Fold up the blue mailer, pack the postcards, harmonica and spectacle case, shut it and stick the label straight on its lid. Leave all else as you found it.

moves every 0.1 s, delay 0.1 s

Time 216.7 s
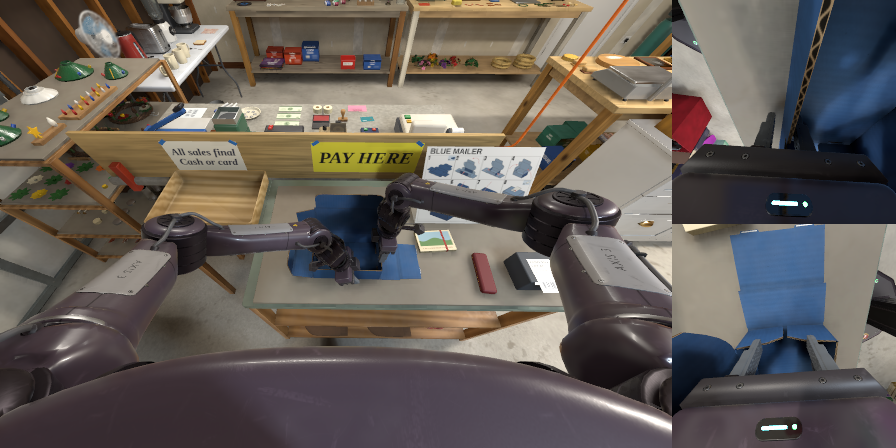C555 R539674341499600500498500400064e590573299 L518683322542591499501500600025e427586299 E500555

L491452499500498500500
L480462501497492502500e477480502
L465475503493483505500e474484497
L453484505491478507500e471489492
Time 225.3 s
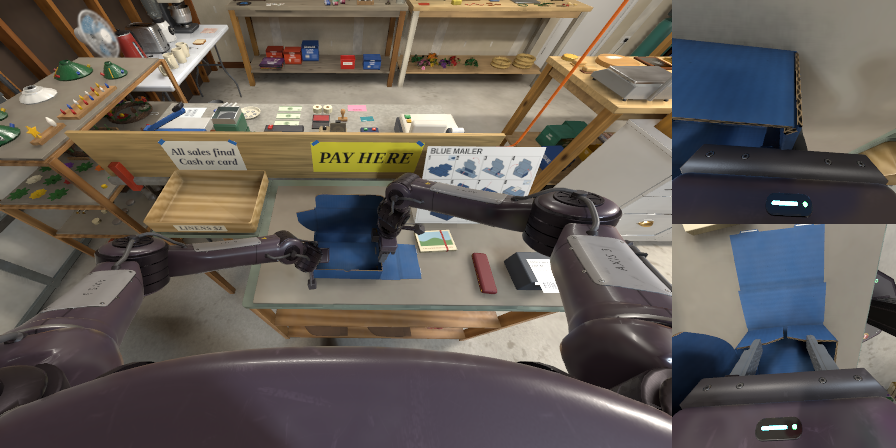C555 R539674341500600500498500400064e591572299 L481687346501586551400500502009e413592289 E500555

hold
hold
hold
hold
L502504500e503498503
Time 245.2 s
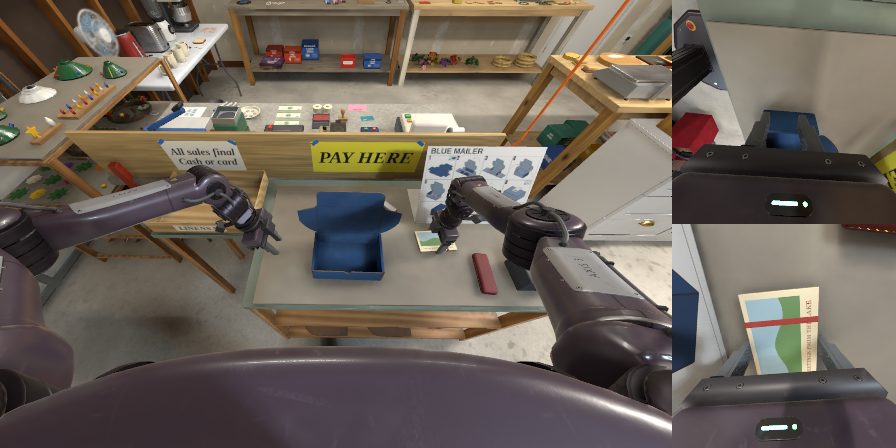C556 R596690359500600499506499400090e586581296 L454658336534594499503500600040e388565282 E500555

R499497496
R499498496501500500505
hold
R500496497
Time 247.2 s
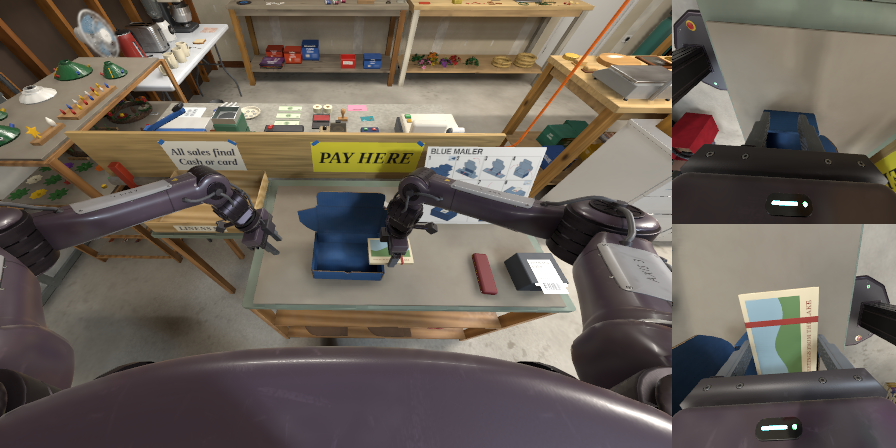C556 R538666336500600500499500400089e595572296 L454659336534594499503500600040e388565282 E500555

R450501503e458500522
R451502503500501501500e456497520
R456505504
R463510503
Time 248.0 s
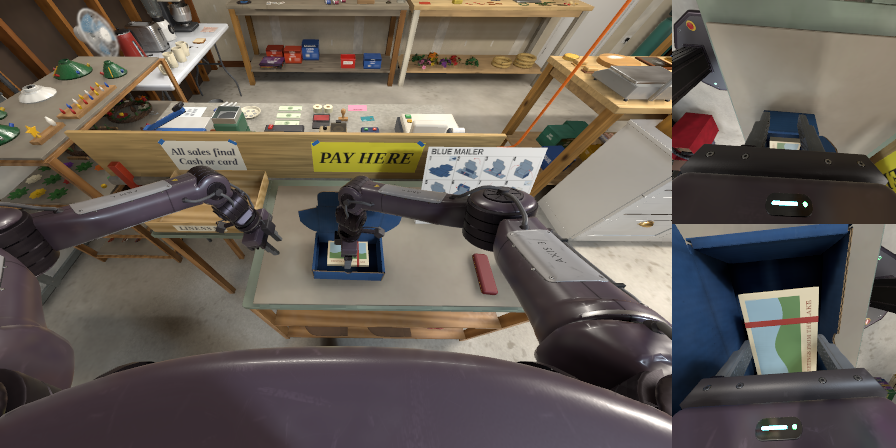C556 R510678338500600499497499400089e569577304 L454659336534594499503500600040e389565282 E500555

R501527498
R501518499501501500510
R501508499501501500508
R502502499500500500500
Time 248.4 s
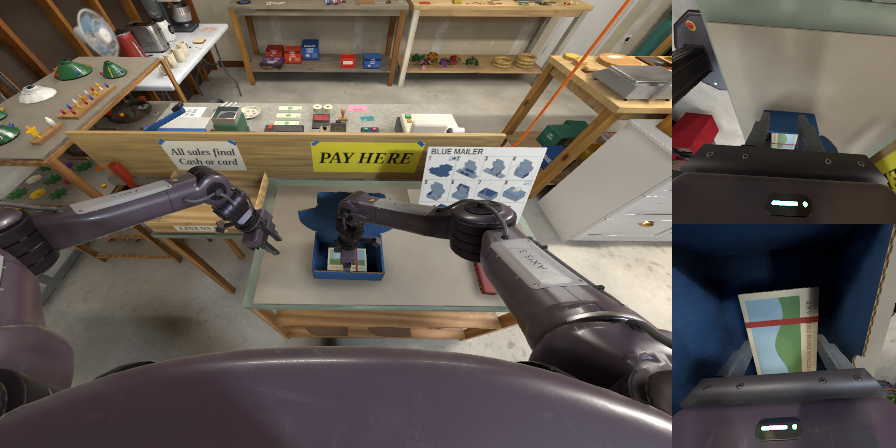C556 R510689338500600500496500400089e564583302 L454659336534594499503500600040e388565282 E500555

hold
hold
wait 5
R502499500
R502500500
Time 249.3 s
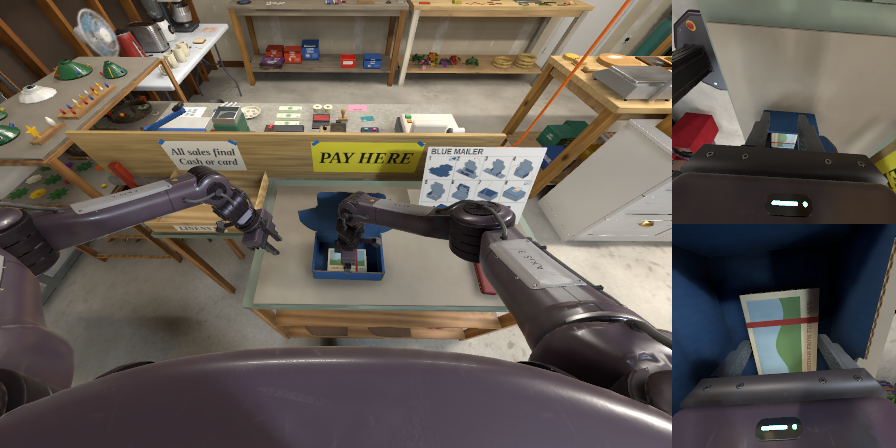C556 R510689338500600500497500400097e564583302 L454659336534594499503500600040e388565282 E500555

R502500500
hold
hold
R501476499
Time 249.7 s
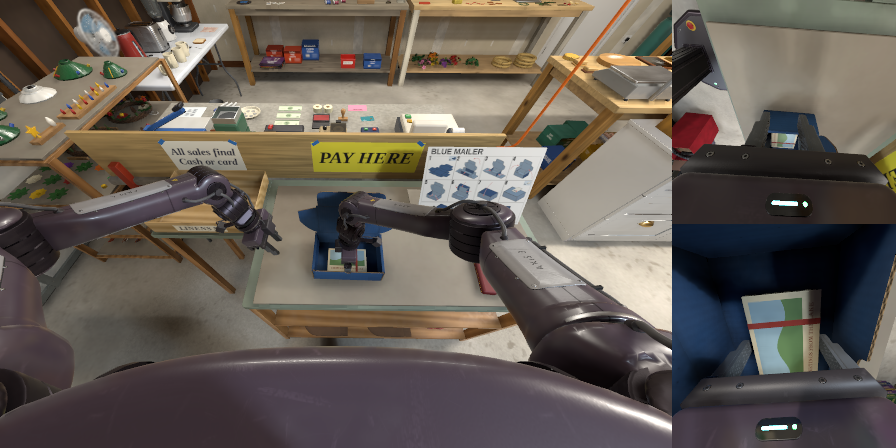C556 R511690339500600500497500400097e564583302 L454659336534594499503500600040e388565282 E500555

R502453498500500500496
R506448497
R513456494500500501500
R526470490500500503500
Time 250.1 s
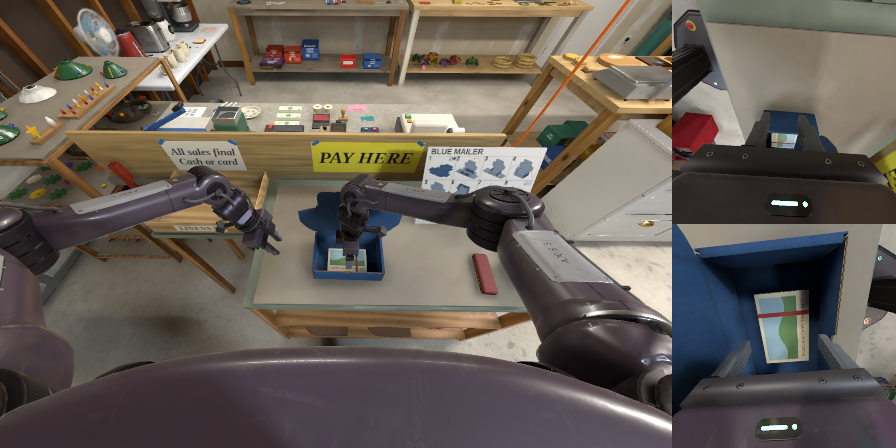C556 R512672338499600500497500400097e571577303 L454659336534594499503500600040e388565282 E500555

R539484485500500505496
R548491481500500506500
R550494480500500507496
R549495480499500507500
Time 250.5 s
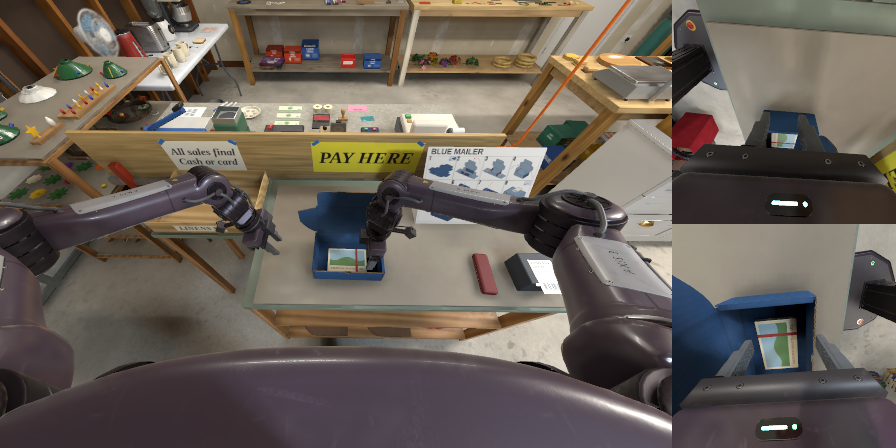C556 R532665331490600501497500400085e598572293 L454659336534594499503500600040e388565282 E500555

R549494481500500507496
R549494482500500506500
R549495483500500506496e535485462
R550495488500500506500
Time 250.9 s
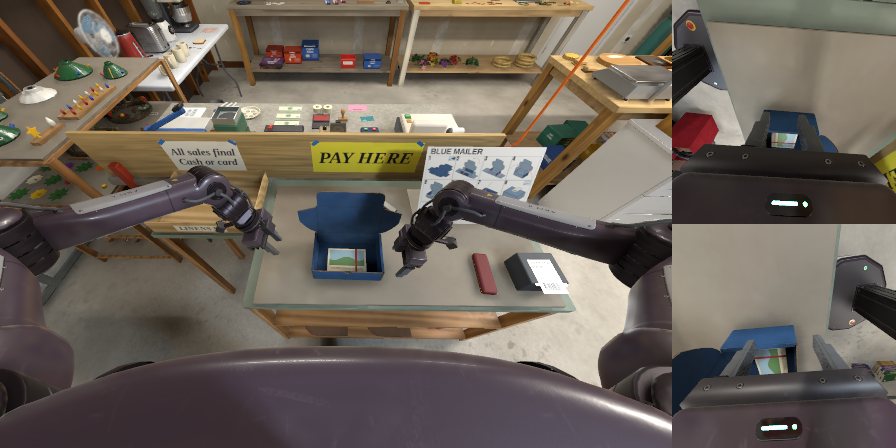C556 R554662323480598500497500400077e617567276 L454659336534594499503500600040e388565282 E500555

R551495493500500505496
R552496495500500505500
R552495497500500505496
R553495497500500504500
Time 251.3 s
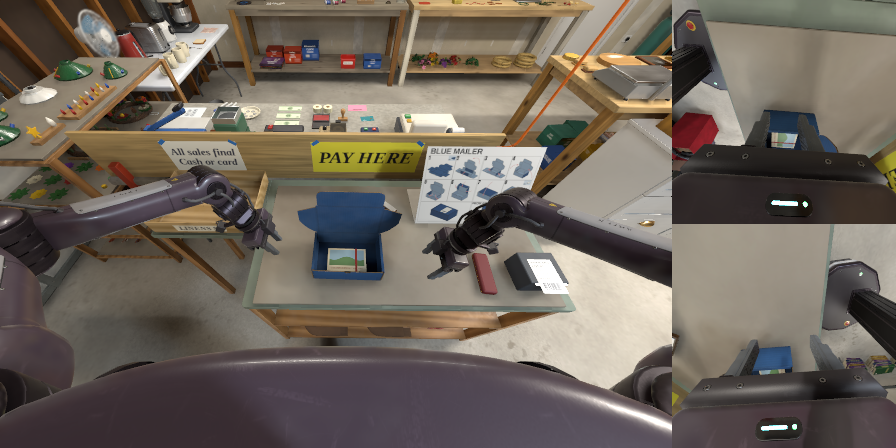C556 R576660322472596501497500400069e626561261 L454658337534594499503500600040e388565282 E500555

R552496497500500504496
R551496497500500504500
R548495497500500504496
R529496498
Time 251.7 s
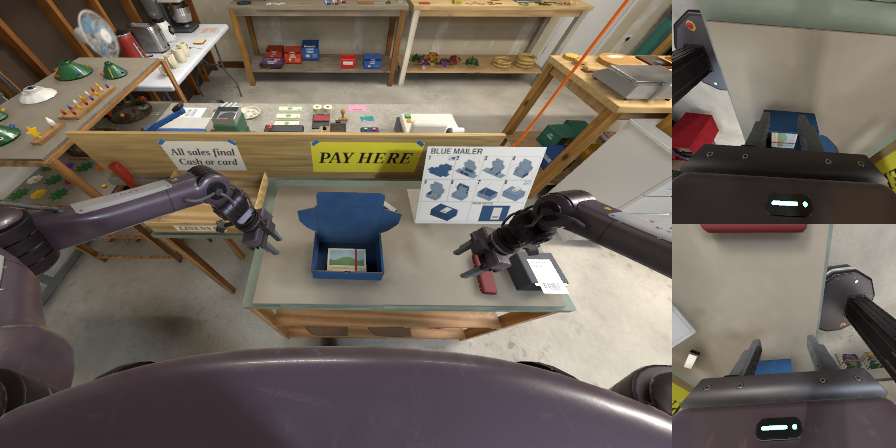C556 R597659321467594501497500400062e628559255 L454658337534594499503500600040e388565283 E500555

R509498499500500500496
hold
R498499499500500500496
hold
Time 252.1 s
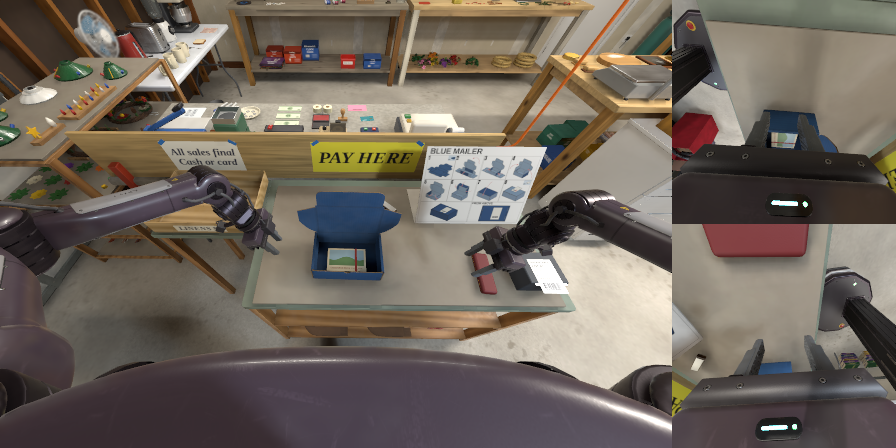C556 R602658321466594501497499400054e629558253 L454658337534594499503500600040e388565282 E500555

R499500499500500500496
hold
R499499499500500500496
hold
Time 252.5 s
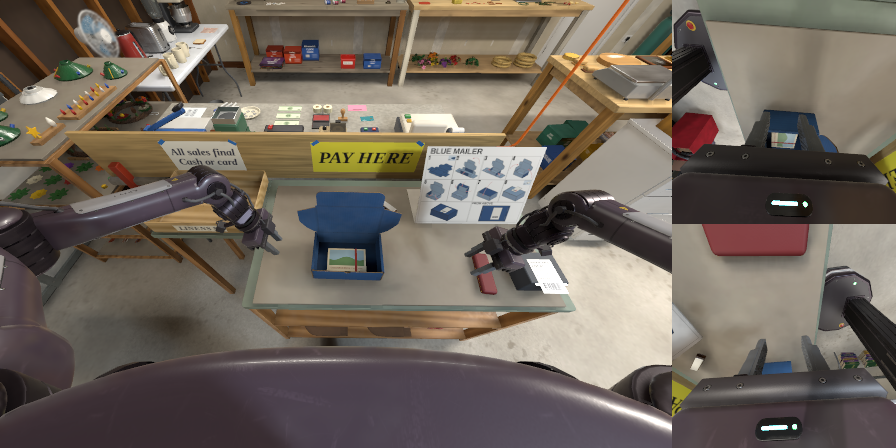C556 R602658321465594500497499400045e628558254 L454658337534594499503500600040e388565282 E500555

R499499499500500499496 B500500501
B502497509
B505493524
B508488541
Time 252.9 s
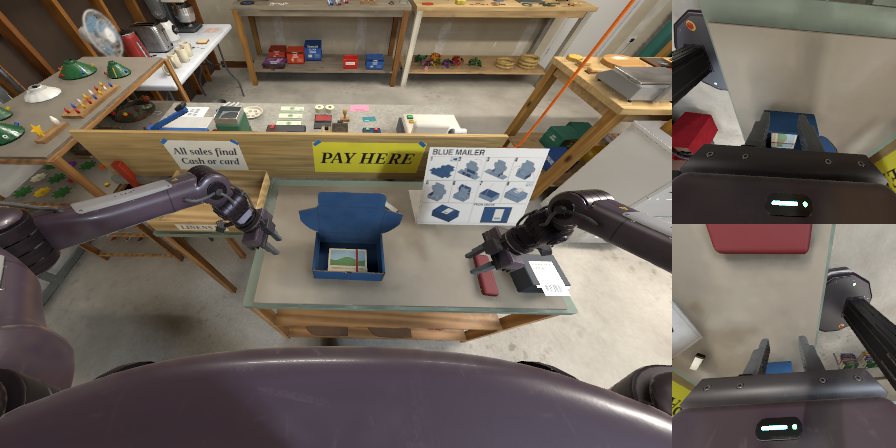C555 R602658321466594500497499400041e629558253 L454658337534594499503500600040e388565284 E500555

B511485554
B514482562
B514482565
B513482563
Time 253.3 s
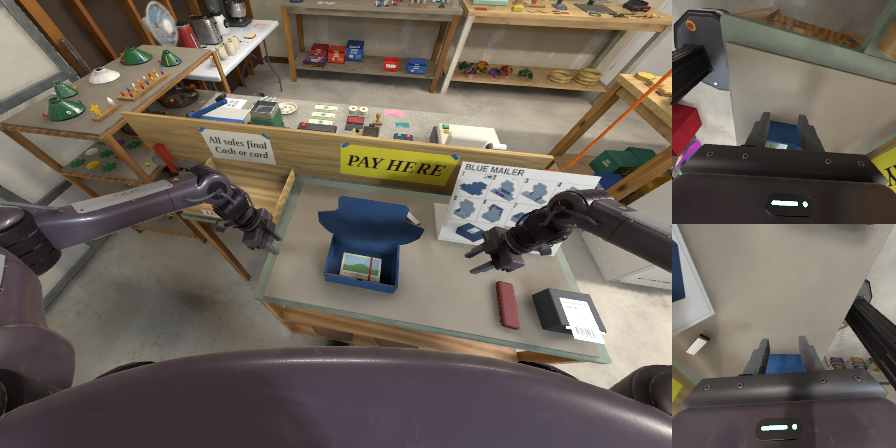C556 R602658321466594500497499400041e628558250 L454658337534594499503500600040e388565285 E500555

B512485556
R498498497501500500500 B509488545
B506492530
B502496513
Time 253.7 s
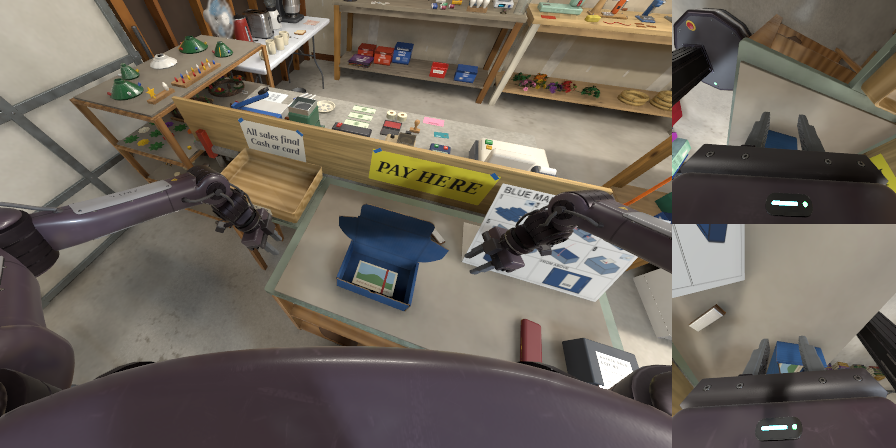C556 R601658320466594501497500400041e628558251 L453658336534594499503500600040e388565283 E500555

hold
hold
hold
R499499500
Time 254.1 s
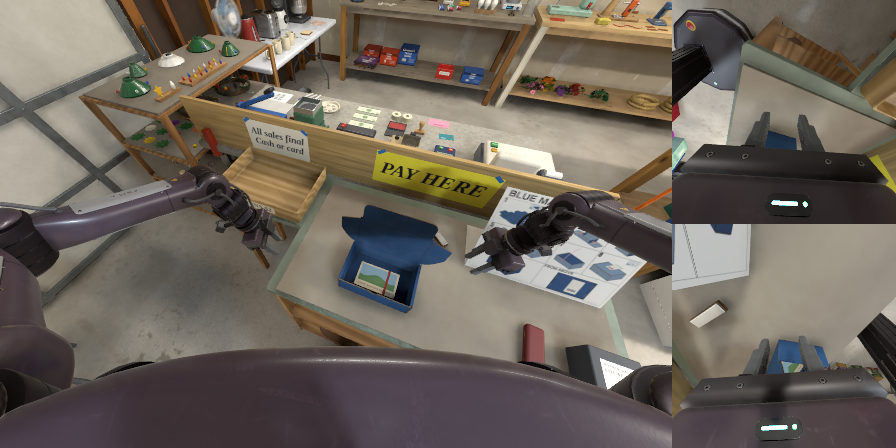C556 R602658321466594501497500400041e629558254 L454658337534594499503500600040e388565283 E500555

hold
hold
hold
hold
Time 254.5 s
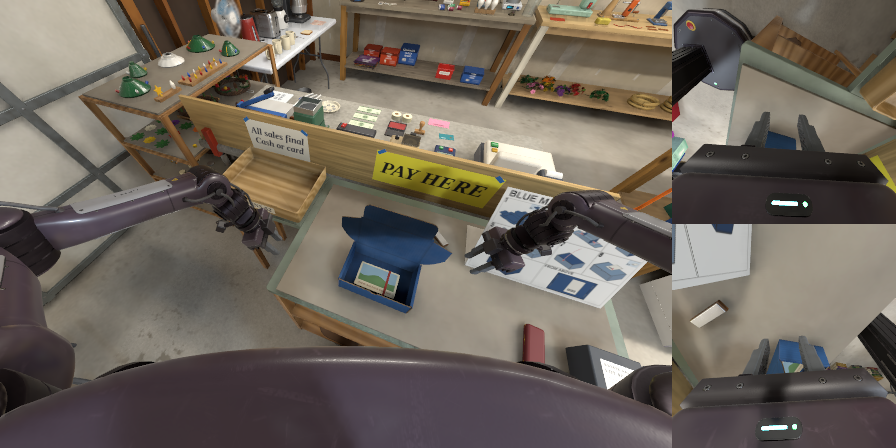C556 R602658321466594501497500400041e629558253 L454658336534594499503500600040e388565282 E500555

R495497515499511497515
R492495531498522493500
R491496537497526492500
R493497536497526492500
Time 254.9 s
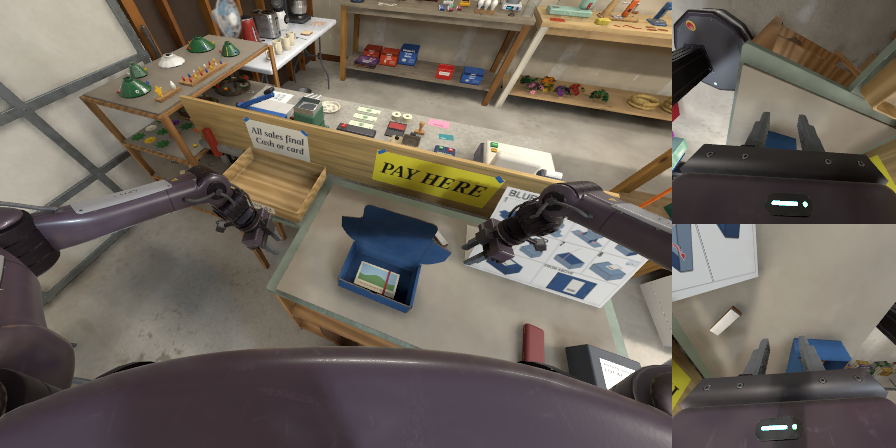C556 R599657332474596506471498404041e626560260 L454658337534594499503500600040e388565283 E500555

R495501534497526493500
R498504532498527494500
R501509530499527496500
R503512528499527497500
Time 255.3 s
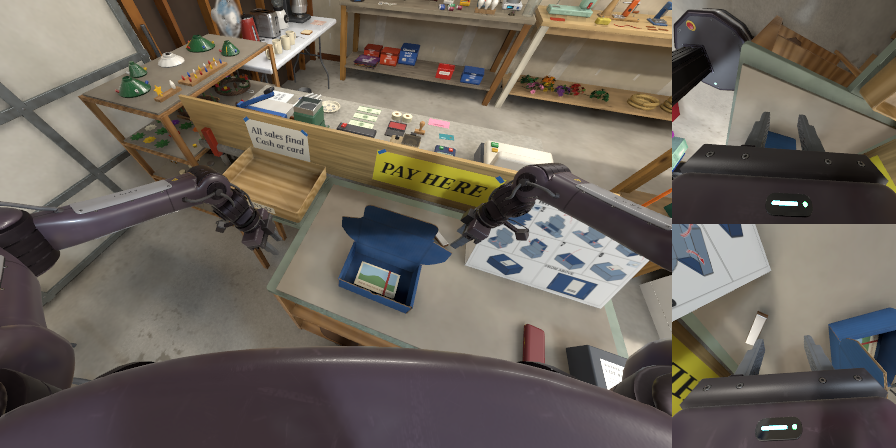C556 R598659345485598510439499421056e622563268 L454658336534594499503500600040e388565282 E500555

R504515527499527498500
R504517525499526498500
R504520521499522498500
R503523518499516498500
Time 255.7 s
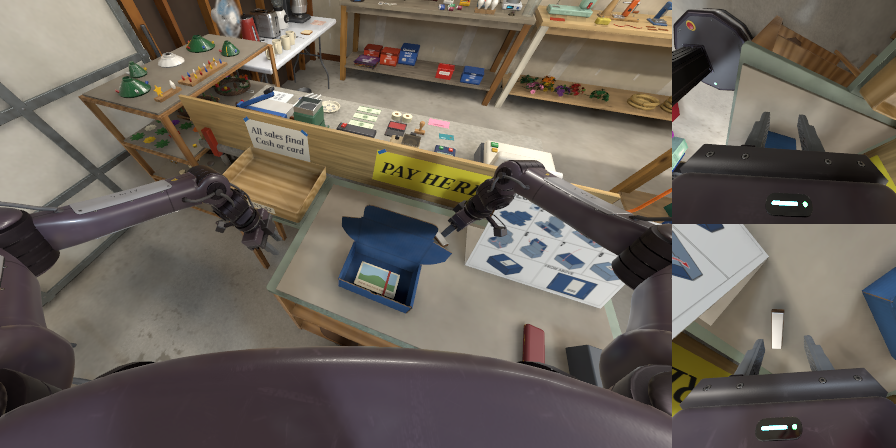C556 R600666357493599512413499451056e614569279 L454658336534594499503500600040e388565282 E500555

R501527512500509499500
R498529506
R499518501
hold
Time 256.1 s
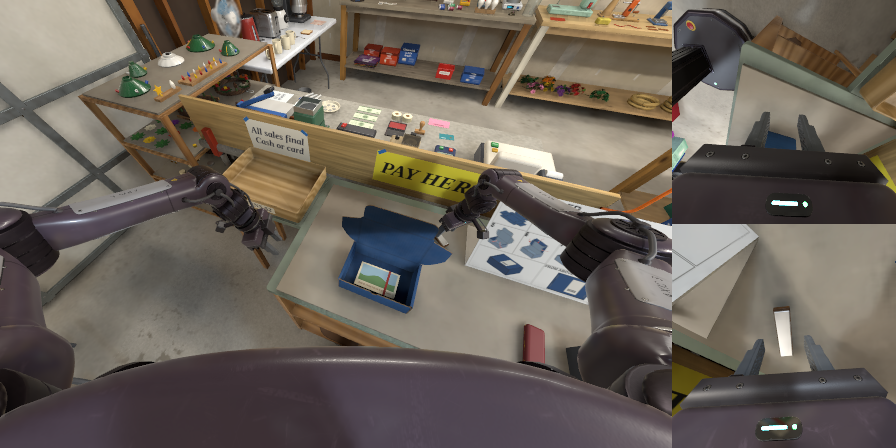C556 R601679362495599512408500462056e604576287 L454658336534594499503500600040e388565282 E500555

R500499498
hold
hold
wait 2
R499498499
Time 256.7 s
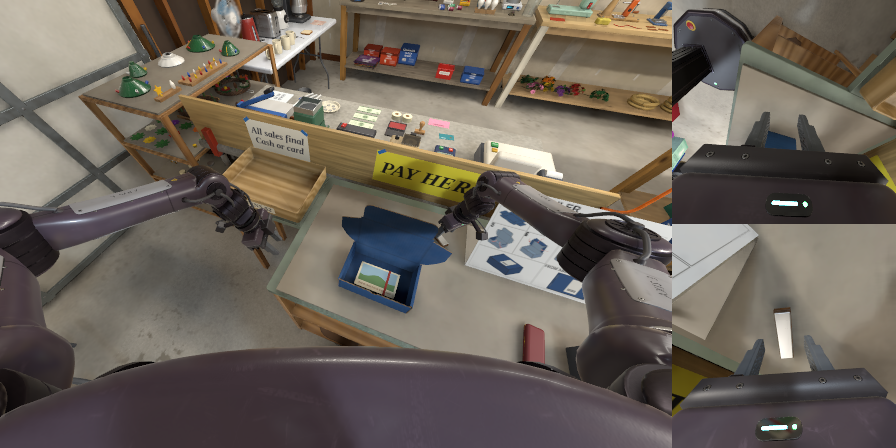C556 R601679362495599512408500462056e604577287 L454658336534594499503500600040e388565282 E500555

R497498498
hold
hold
hold
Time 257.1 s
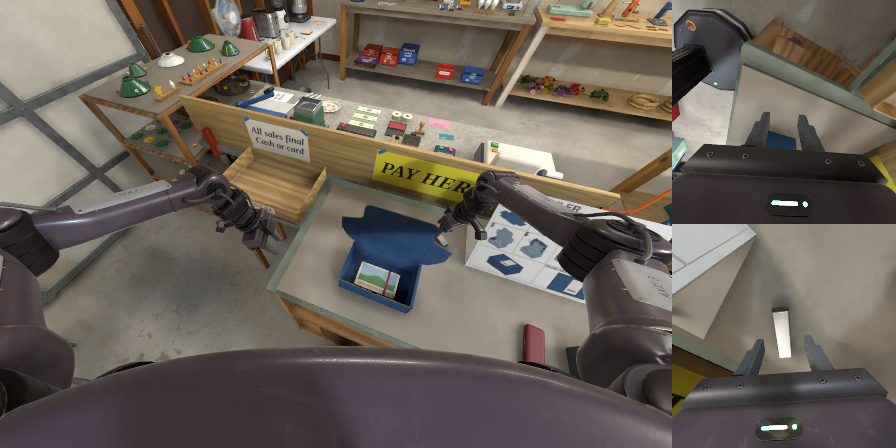C556 R600679362495599512408500462056e604577287 L454658336534594499503500600040e388565282 E500555

R498510501
R496521504
R496523503
R498518501500500500496
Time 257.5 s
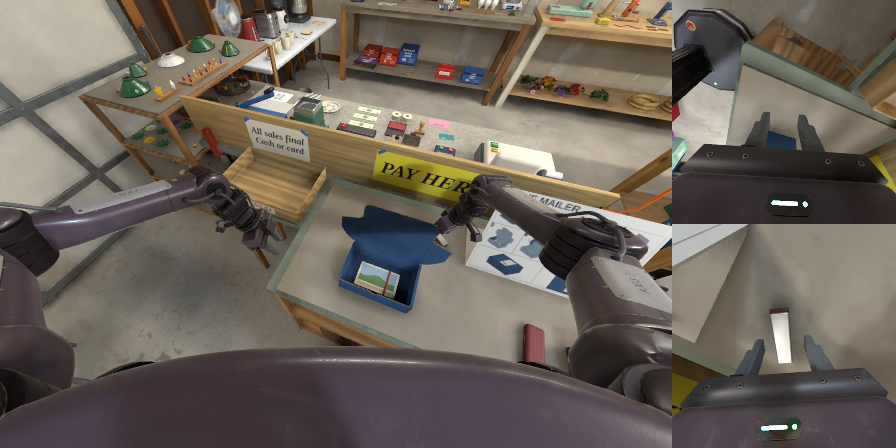C556 R599686364495599512408500462056e597580290 L454658336534594499503500600040e388565282 E500555

R499511499
R500504498
R500500497
R499499497500500500496
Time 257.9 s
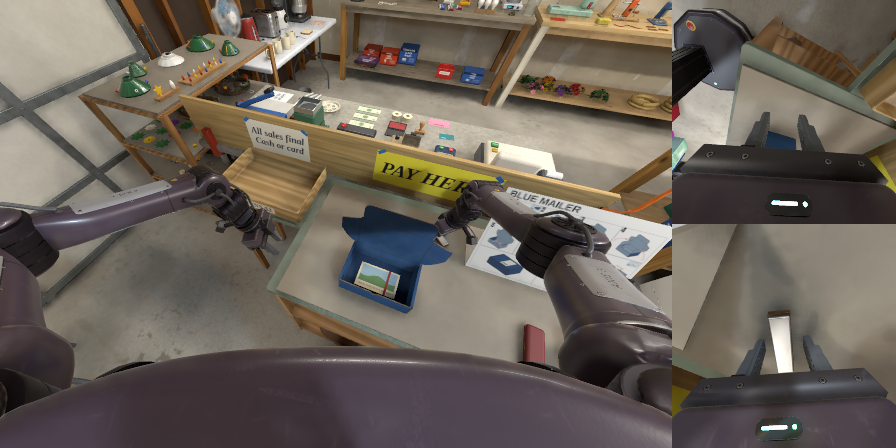C556 R599690364495599512408500462052e592583292 L454658336534594499503500600040e388565282 E500555

R499498498500500500496
R499498498500500500496
R499498497500500500496
R499498497500500500496
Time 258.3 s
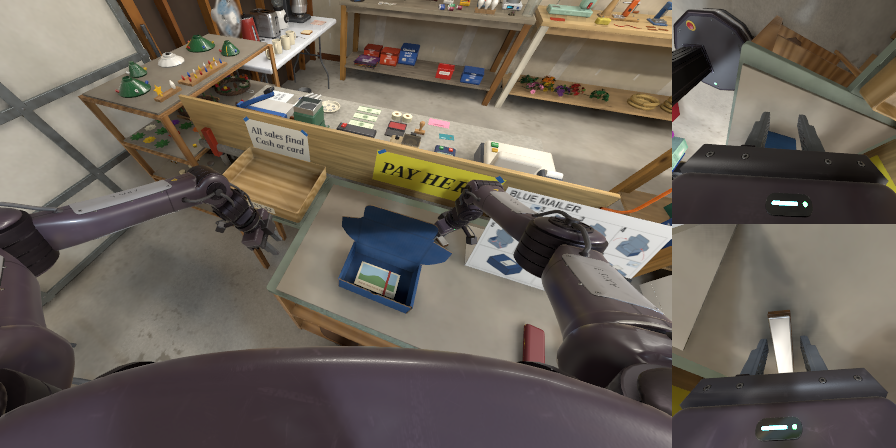C556 R599690365495599512408500461044e592583292 L454658336534594499503500600040e388565282 E500555

R499498497500500500496
R499498497500500500496
R499498497500500500496
R499498498500500500496
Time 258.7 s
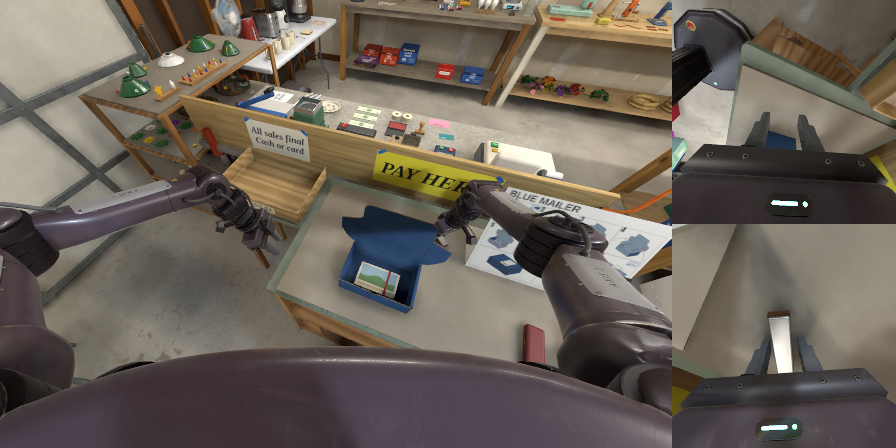C556 R599690365495599512408500461036e592583293 L454658336534594499503500600040e388565282 E500555

R499498498500500500496
R499498497500500500496
R500498497500500500496
R500499497501500500496
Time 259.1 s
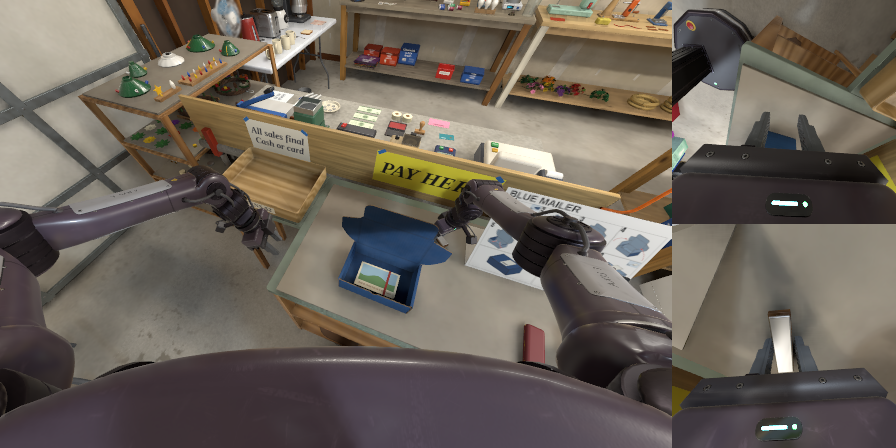C556 R599690365495599511408499461028e591583293 L454658336534594499503500600040e388565282 E500555

R499498497501500500496
R499498497500500500496
hold
R499499497500500500496
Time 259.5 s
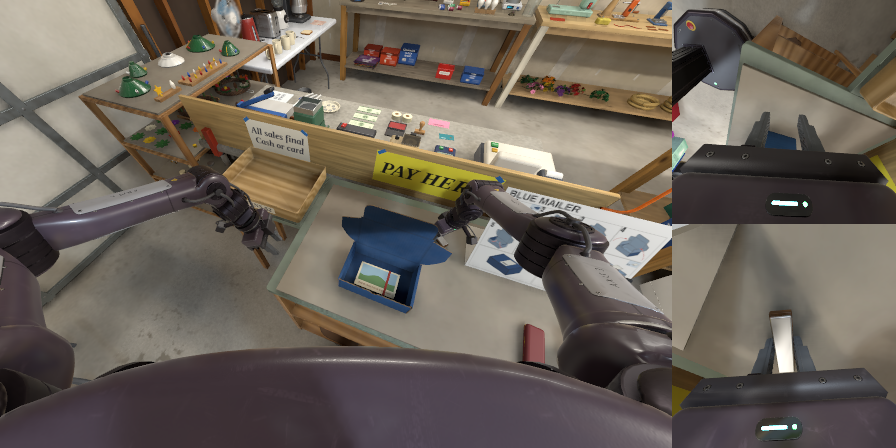C556 R599690365495599512408500461026e591583293 L454658336534594499503500600040e388565282 E500555

R499498497
R499485496
R499469496e525482492
R501463487499499500500e531478488
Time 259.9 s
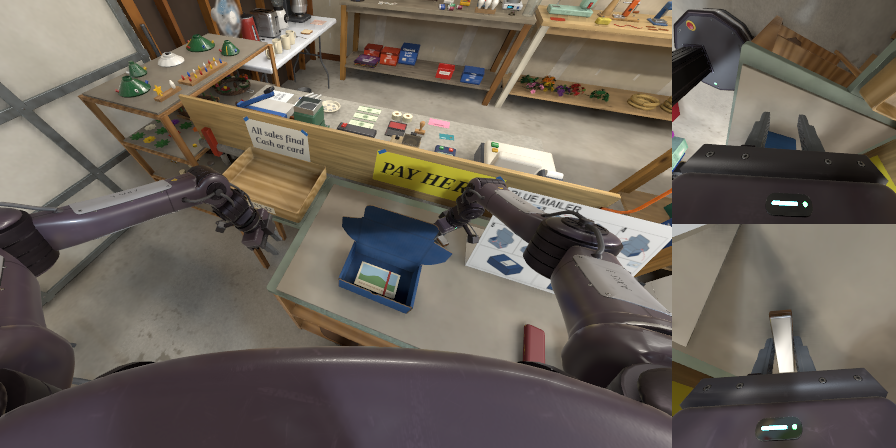C556 R599686364495599512408500462026e595581291 L454659336534594499503500600040e388565282 E500555

R501466475497497501500
R500471464496495502500
R500475456495494502500
R501477451494494503500
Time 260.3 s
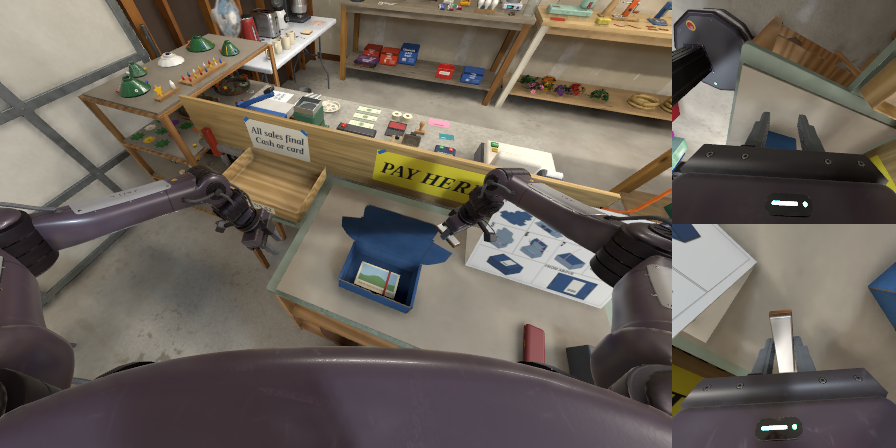C556 R600670350493600506410496456026e614571278 L454658336534594499503500600040e388565282 E500555

R501477450494493503500
R499478451494493502500
R498480451494493502500
R496485453495493503500
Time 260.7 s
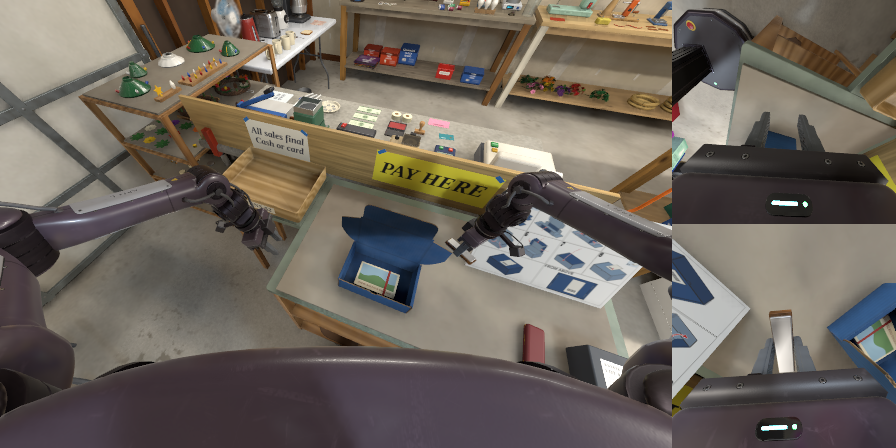C556 R600661329490599497416490447026e624564264 L454658336534594499503500600040e388565282 E500555

R493489454497492502500
R488496455503490500500
R483502456511488498500
R477507460515486498500
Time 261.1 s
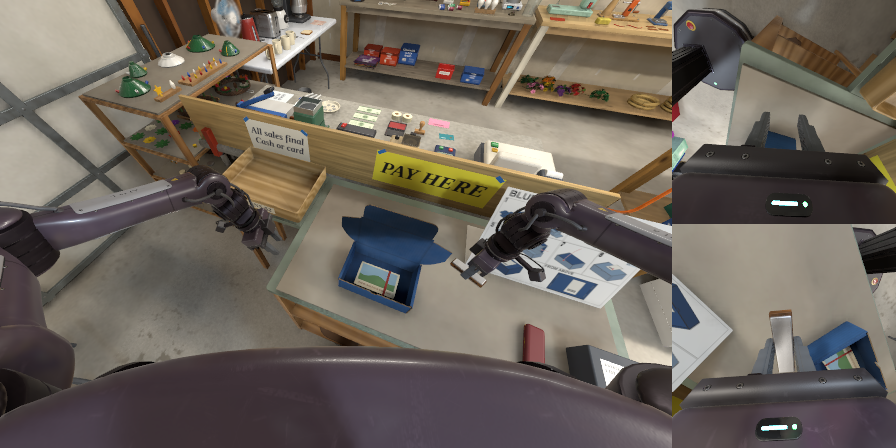C556 R596659311490599498423491437026e629560253 L454658336534594499503500600040e388565282 E500555

R470510467516486498500
R465510477512488499500
R461509487507489499500
R458507498502489499500
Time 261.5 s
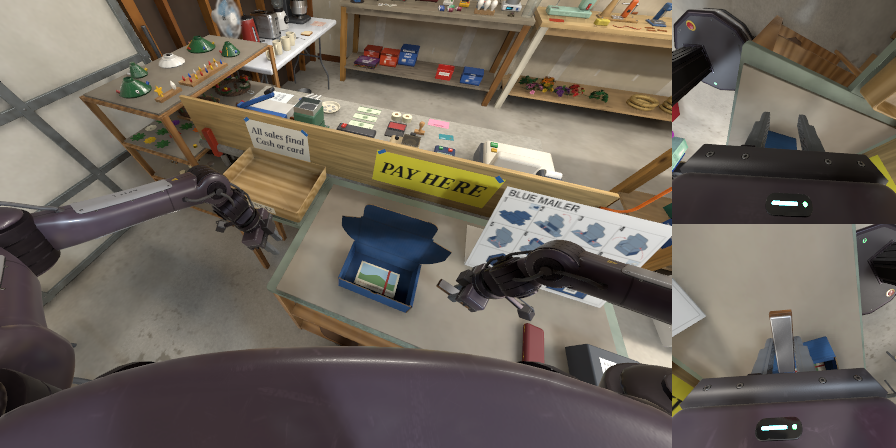C555 R583663300491598516437507423026e631554241 L454658337534594499503500600040e388565283 E500555

R455505506498490500500e493524535
R453504511496491500500e487528545
R452503514496491500500e481528549
R451502515496490500500e476526550
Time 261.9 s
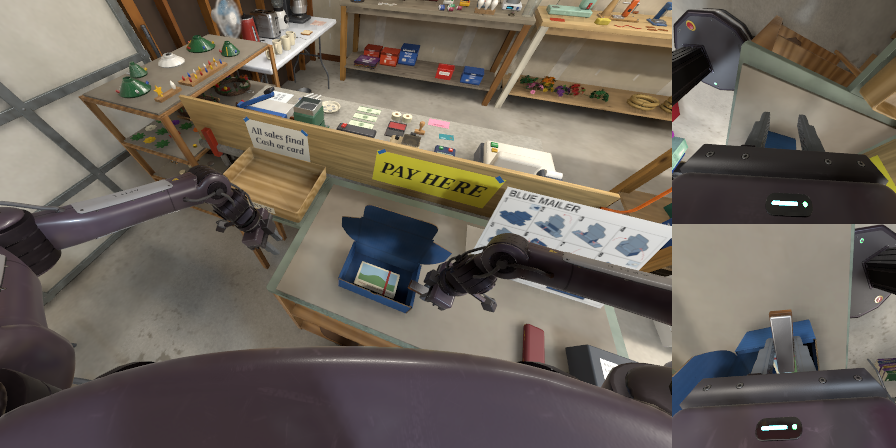C556 R560666303489599511451504413026e626567258 L454659337534594499503500600040e388565283 E500555

R452503515496490500500
R461510512497493500500
R474519508499496500500
R487529503500498500500
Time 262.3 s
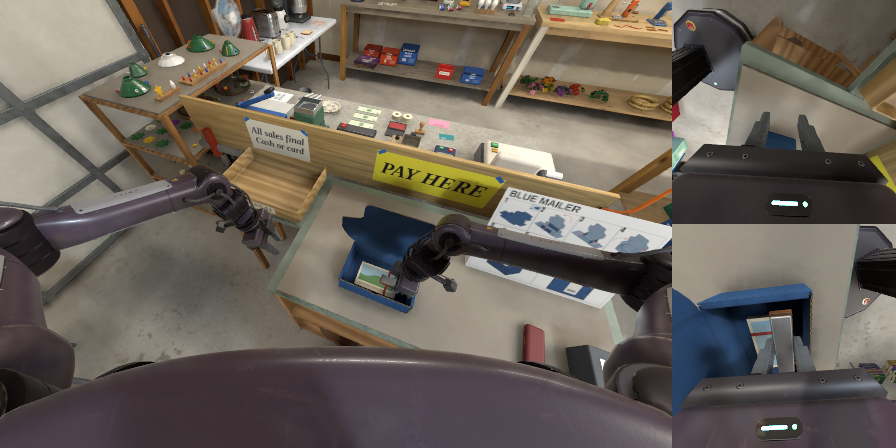C556 R544671309488599505461500408026e615576274 L454659336534594499503500600040e388565282 E500555

R497534500500499500500
R501530498
R501522499500500500510
R501512500500500500508
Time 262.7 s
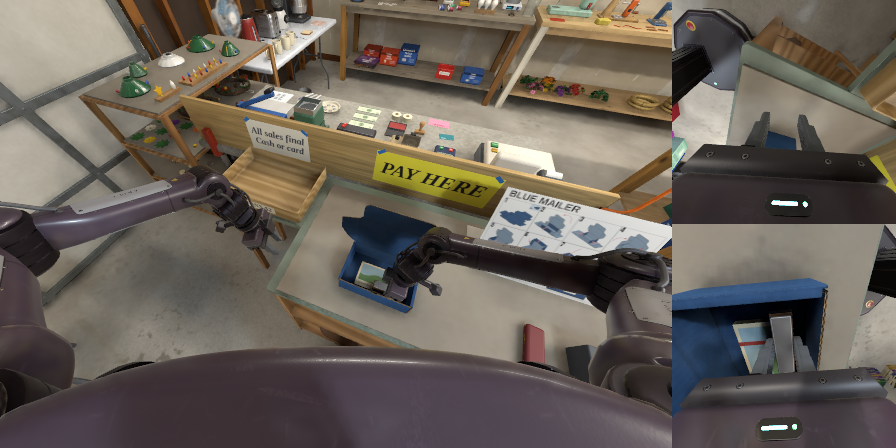C556 R543683309488599504462500408026e612581276 L454658336534594499503500600040e388565282 E500555

R500503499
hold
hold
hold
hold
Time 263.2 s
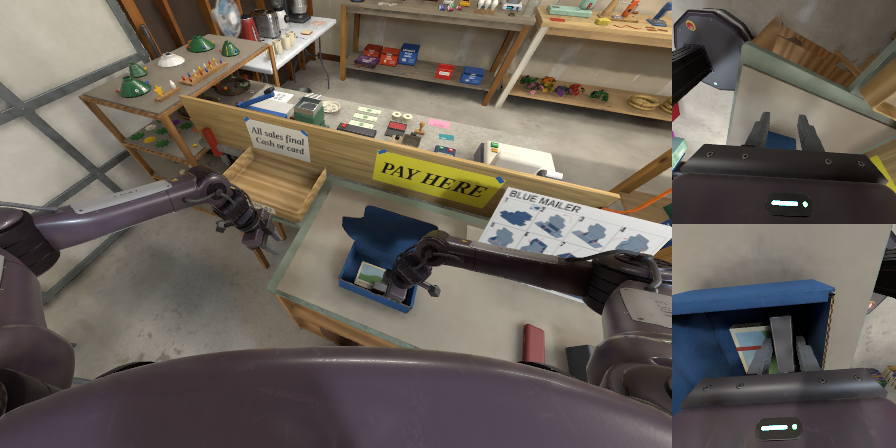C556 R543685309488599504462500407034e611582276 L454659337534594499503500600040e388565282 E500555

hold
R501500500
hold
hold
R500477499
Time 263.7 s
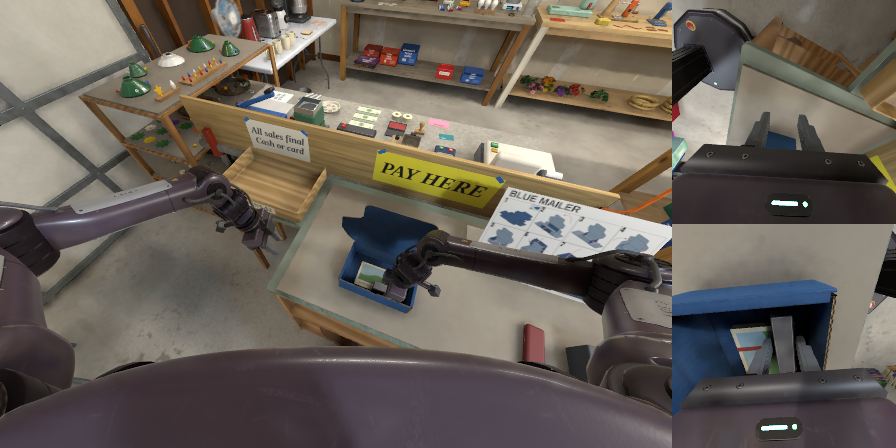C556 R543686309488599504462499407034e611582275 L454659337534594499503500600040e388565282 E500555

R502456498501501500540
R509455495501504500540e515478494
R519465491501508500540
R532479487502515501540
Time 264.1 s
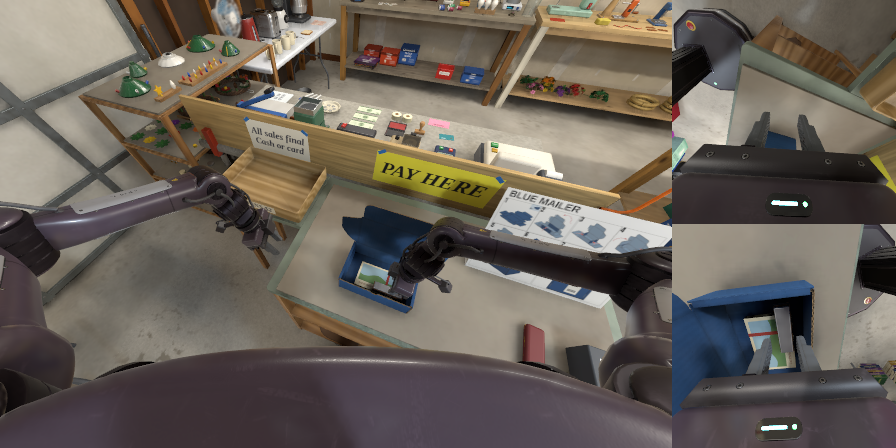C556 R547668308488599507456501410050e618574271 L454659336534594499503500600040e388565282 E500555

R543491483502521501530
R549496480503523501500
R550497480503524501500
R549497480503524501500
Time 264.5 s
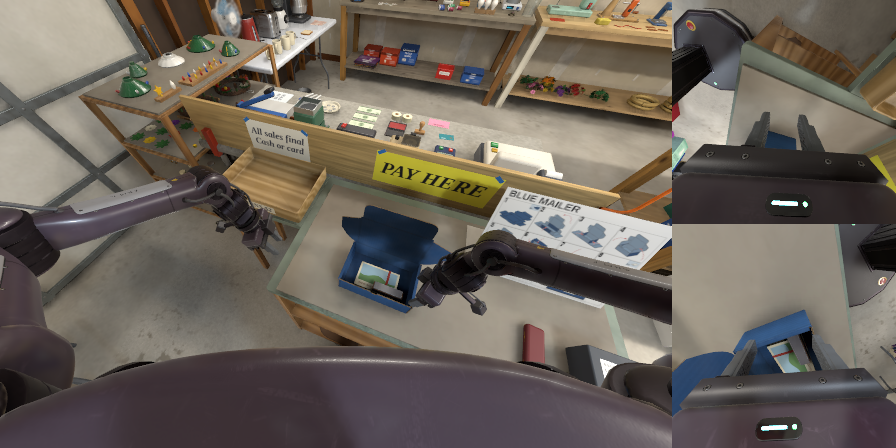C556 R567666300491599514428503430080e629563251 L454658337534594499503500600040e388565283 E500555

R548498480503523501500
R548500478503523501500
R547501477503523501500
R547501476503522501500
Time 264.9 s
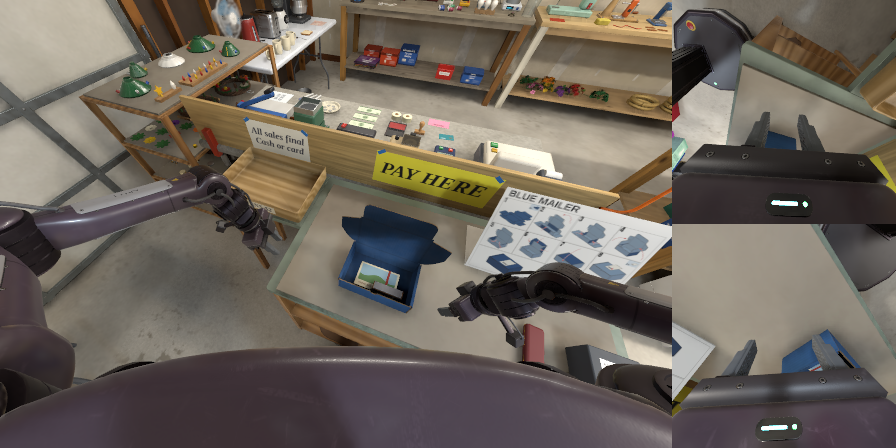C556 R586665292495598521410504457080e632552237 L454659337534594499503500600040e388565283 E500555

R547502475503522501500e496476472
R547502474504522501500e495478474
R546502474504522501500e494482479
R547503474503522501500
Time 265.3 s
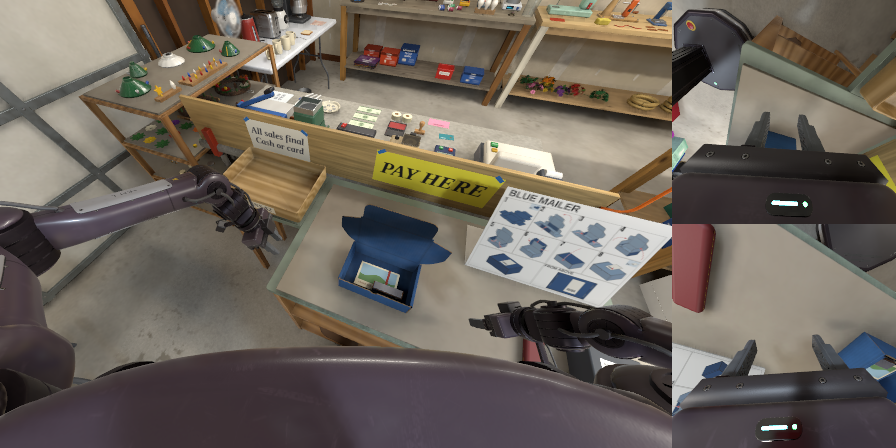C555 R610667281502596527400504494080e629538222 L454658337534594499503500600040e388565283 E500555

R546504474503522501500
R546502474503523501500
R545503474503522501500
R541507477503521501500
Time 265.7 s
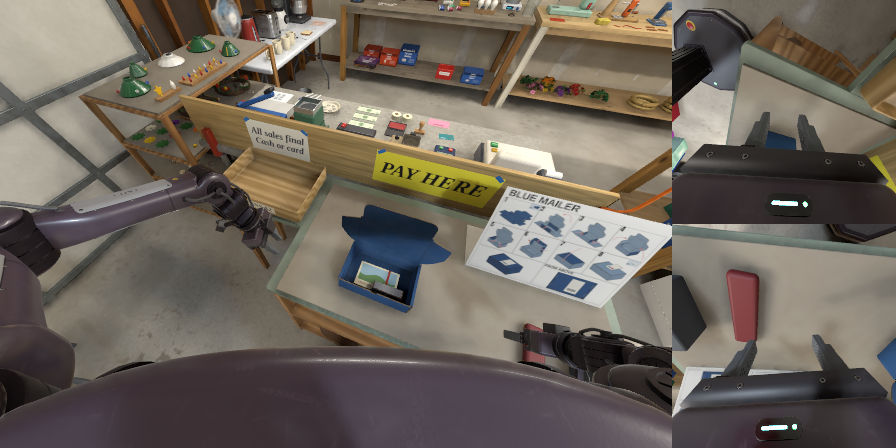C556 R628668271509595529403502525080e627533218 L454658337534594499503500600040e388565283 E500555

R536512483502518501500
R525523494501510500500
R514530503
R505520505
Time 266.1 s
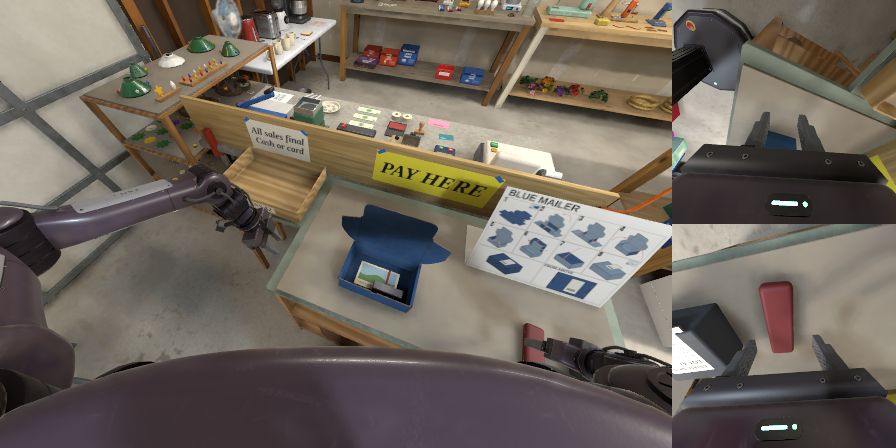C555 R642676266514595529411500545080e629536220 L454658337534594499503500600040e388565284 E500555

R500506502500500500500
hold
hold
hold
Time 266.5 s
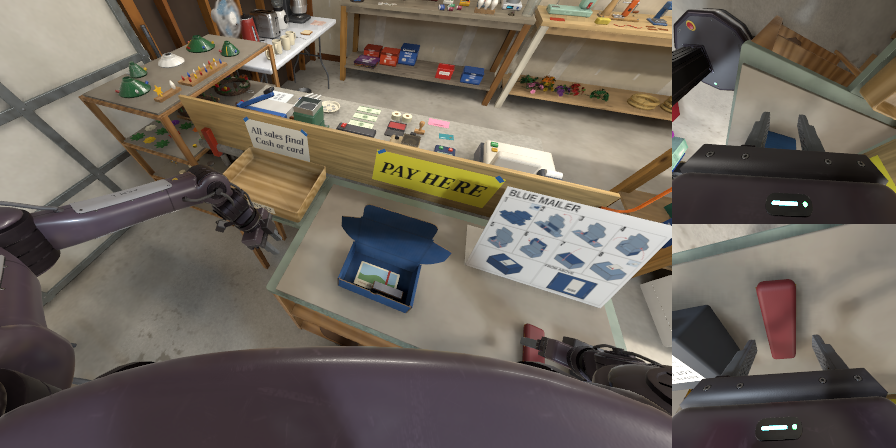C556 R643679267514595529411500545080e630541224 L454658337534594499503500600040e388565283 E500555

hold
hold
hold
hold
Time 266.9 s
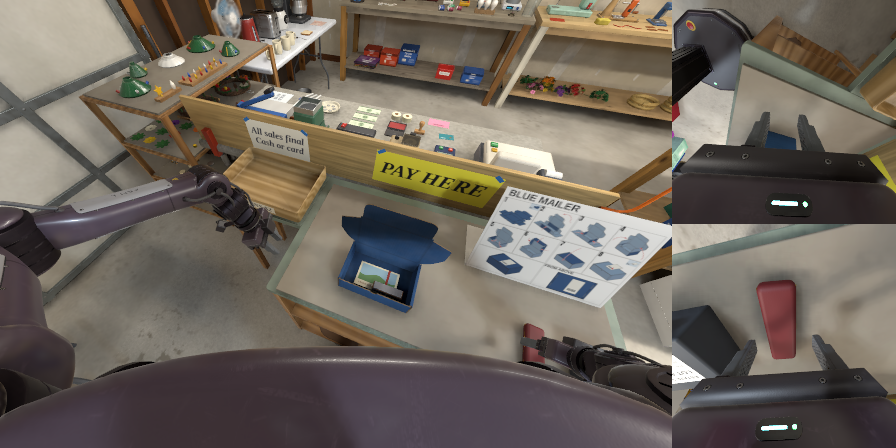C556 R643679267514595529411500545080e630541224 L454658337534594499503500600040e388565283 E500555

hold
hold
hold
R503509504501501499500
R507518509501502499500
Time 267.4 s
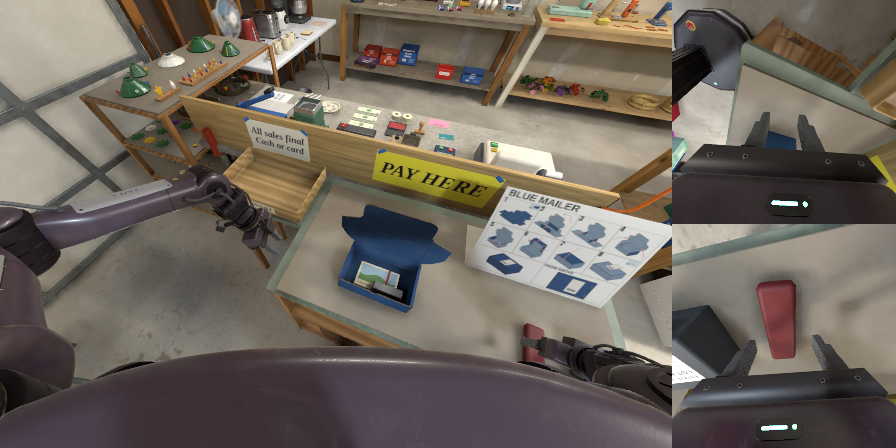C555 R643680267514595529411500545080e630543226 L454658337534594499503500600040e388565283 E500555

R506520509
R504517506500501500496
R501511502
R500504500
